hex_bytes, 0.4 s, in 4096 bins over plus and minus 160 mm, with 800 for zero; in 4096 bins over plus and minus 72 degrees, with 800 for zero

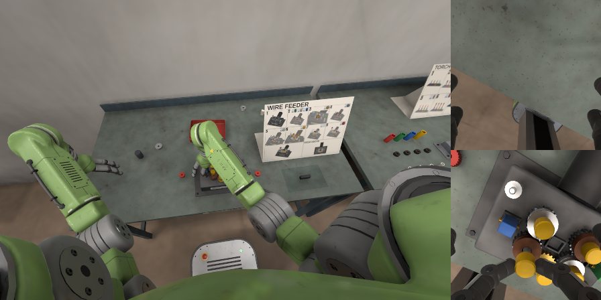R -65 707 344, -1 100 1, 80 0 60, 126, tips 18 -75 146, 18 72 147, -18 15 144, -18 -17 145. L -472 620 254, 0 100 0, 80 0 61, 126, tips 18 74 147, 18 -74 147, -18 -74 147, -18 74 147. Base. Head -8 58. Camera 825, 0 85 53, 100 0 0

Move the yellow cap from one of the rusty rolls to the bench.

84D5F86F7800800800000800800800800800800800800800800800800800800800800800800000800800800800800800800800800800800800800800800800800
